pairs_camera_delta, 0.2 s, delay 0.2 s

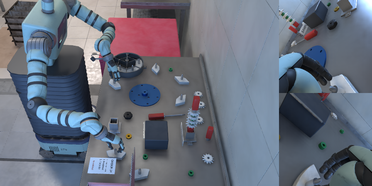R -110 253 1214, 0 72 69, 97 15 -16, 23, tips 12 22 105, 17 58 105, 3 57 106. L -150 -86 1566, 1 72 70, -70 -50 52, 24, tips 13 -21 105, 18 -57 106, 4 -58 105. Base. Camera 1089, 0 -72 -69

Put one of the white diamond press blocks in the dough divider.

R: position x=+0 y=+14 z=+13 rotation rx=-0.2 ry=+0.1 rz=-0.1 grip=-17 thumb thumb_x=+0 thumb_y=+9 thumb_z=-1 index index_x=+0 index_y=-8 index_z=+0 middle middle_x=+0 middle_y=-11 middle_z=-1 | L: position x=+0 y=+14 z=+13 rotation rx=+0.0 ry=+0.1 rz=+0.0 grip=-14 thumb thumb_x=+0 thumb_y=-6 thumb_z=+0 index index_x=+0 index_y=+10 index_z=+0 middle middle_x=-1 middle_y=+8 middle_z=+0 | base forward=+0 left=+0 turn_left=+0.0
